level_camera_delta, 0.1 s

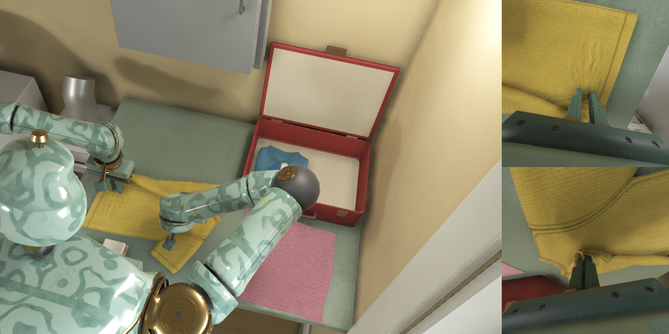R -73 1086 623, 8 84 54, -99 1 14, 3. L -280 1097 687, 0 100 -1, -97 0 25, 14. Base. Camera 1114, 7 81 58, 100 -8 0

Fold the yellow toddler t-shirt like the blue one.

R500500500500500500499 L500501500500500500496
